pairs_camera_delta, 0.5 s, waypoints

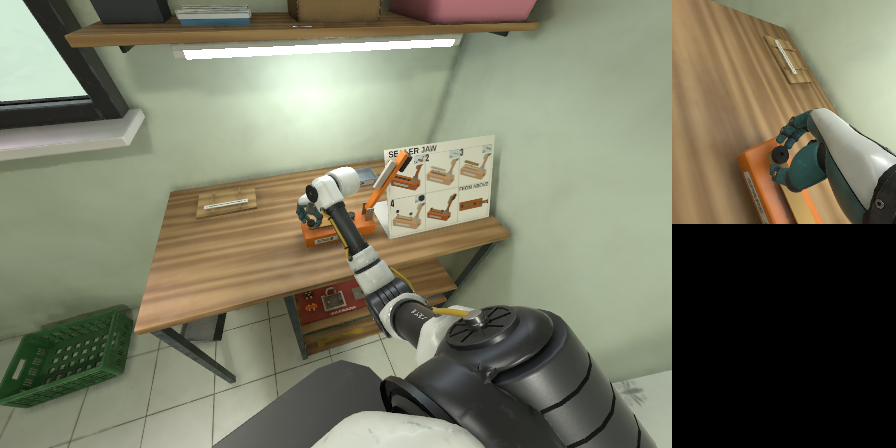R -81 -7 778, -2 69 73, -80 -44 40, 31, tips 15 24 124, 24 70 125, 6 70 125, -10 40 61, -22 40 55. Base. Head -34 45. Camera 1449, 2 -68 -73

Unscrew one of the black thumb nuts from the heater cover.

position x=+0 y=+0 z=+1 rotation rx=-1.1 ry=+45.9 rz=+48.1 grip=+1 thumb thumb_x=+0 thumb_y=-1 thumb_z=+0 index index_x=+0 index_y=+0 index_z=+0 middle middle_x=+0 middle_y=+0 middle_z=+0 ring ring_x=+0 ring_y=+0 ring_z=+3 little little_x=+1 little_y=-1 little_z=+5 | base forward=+0 left=+0 turn_left=+0.0 | head pan=+0.1 tilt=+0.1
